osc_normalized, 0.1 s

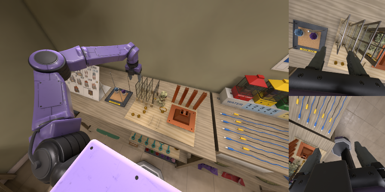R 460 -480 400, 0 0 -100, -71 -71 0, 94. L 575 330 244, 13 3 -99, 15 -99 -1, 57. Base. Head 26 50. Camera 119 34 694, 58 28 -77, 44 -90 0

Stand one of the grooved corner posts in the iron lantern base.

[0.000, 0.000, 0.000, 0.000, 0.000, 0.000, -1.00, 0.090, -0.150, 0.005, -0.007, -0.027, 0.012, -0.22, 0.000, 0.000, 0.000, 0.000, 0.000]
